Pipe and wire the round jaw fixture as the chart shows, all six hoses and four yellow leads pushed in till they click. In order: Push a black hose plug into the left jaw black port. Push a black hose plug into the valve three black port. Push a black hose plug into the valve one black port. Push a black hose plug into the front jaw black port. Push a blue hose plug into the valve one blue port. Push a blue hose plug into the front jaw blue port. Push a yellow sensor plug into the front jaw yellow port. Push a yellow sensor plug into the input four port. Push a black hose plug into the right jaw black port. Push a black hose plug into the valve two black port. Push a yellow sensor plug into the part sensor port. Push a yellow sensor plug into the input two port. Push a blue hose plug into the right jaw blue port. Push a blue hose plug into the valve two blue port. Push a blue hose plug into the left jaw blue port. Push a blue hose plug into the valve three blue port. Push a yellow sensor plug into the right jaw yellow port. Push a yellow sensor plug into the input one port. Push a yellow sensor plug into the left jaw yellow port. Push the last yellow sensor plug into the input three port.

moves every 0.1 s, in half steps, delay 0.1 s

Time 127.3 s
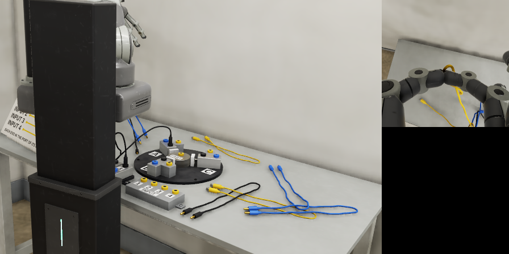C517 R425556762523585548590500456000t500487659i530594676m500506661r470595676e421471635

hold
hold
hold
hold
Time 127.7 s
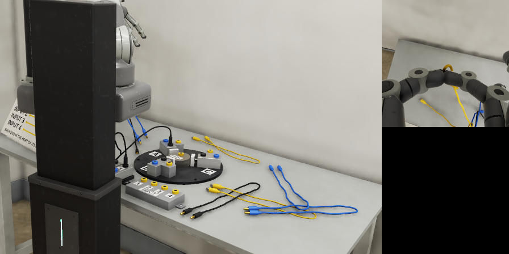C517 R425556762523585548590500456000t500487659i530594676m500506661r470595676e421471635

hold
hold
hold
hold
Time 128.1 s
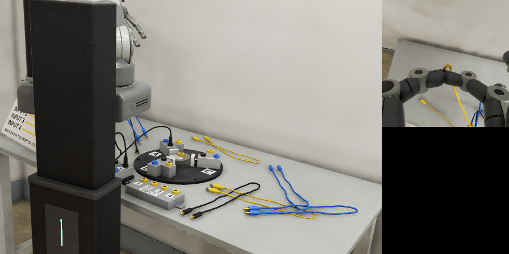C517 R425556762523585548590500456000t500487659i530594676m500506661r470595676e421471635

hold
hold
hold
hold
